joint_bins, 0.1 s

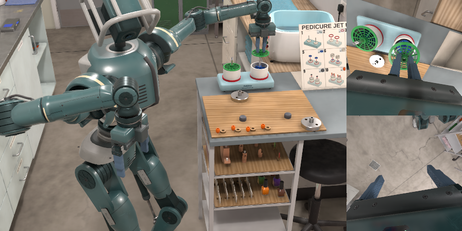R joints 14 111 10 120 -60 100 -148, 299 -376 291, 0 0 -100, 0 100 0, 110. L joints 72 93 -61 67 86 -101 -83, 311 686 179, 0 0 -100, 84 54 0, 17. Torso joints 429. Base. Camera 873 -1181 1040, -41 74 -53, 89 46 -4

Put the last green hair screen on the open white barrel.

128 128 128 128 128 128 128 255 127 128 127 128 129 129 128 28 128 128 128 128
